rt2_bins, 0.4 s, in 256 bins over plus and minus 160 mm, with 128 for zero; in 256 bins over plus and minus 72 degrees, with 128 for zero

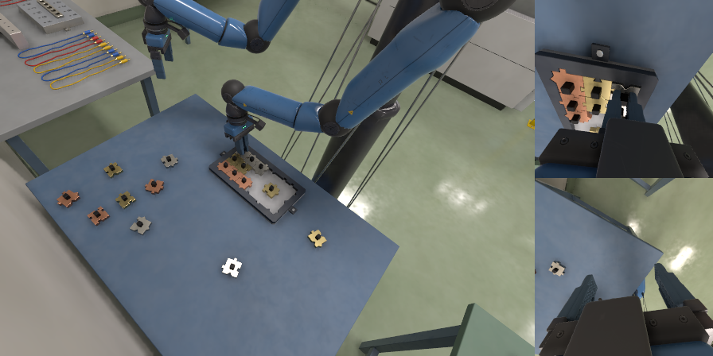R 512 -370 208, 0 0 -100, -44 -90 0, 94. L 332 -69 42, -10 22 -97, -91 -42 0, 13. Base. Camera 594 519 791, -32 -48 -81, -91 40 12

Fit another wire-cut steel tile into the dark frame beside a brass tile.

0 128 128 128 128 128 128 0 127 128 124 128 128 128 180 128 128 128
